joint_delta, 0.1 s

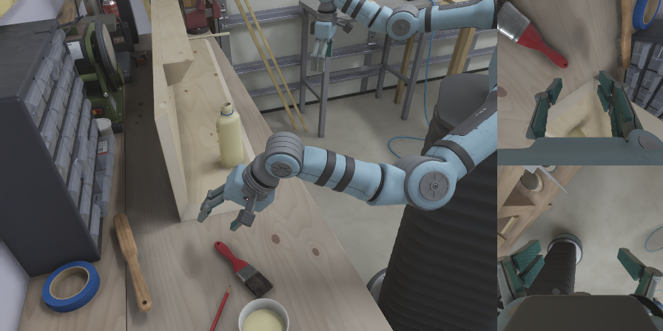R joints 70 0 45 0 -115 0, 553 -212 1126, 0 0 -100, 0 -100 0, 120. L joints 41 43 64 -139 75 91, 549 519 1086, 58 7 -81, 76 32 57, 62. Torso joints 487. Camera 239 951 1635, 38 -69 -62, -90 -44 -6

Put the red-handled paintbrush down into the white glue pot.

L526500463485535566497
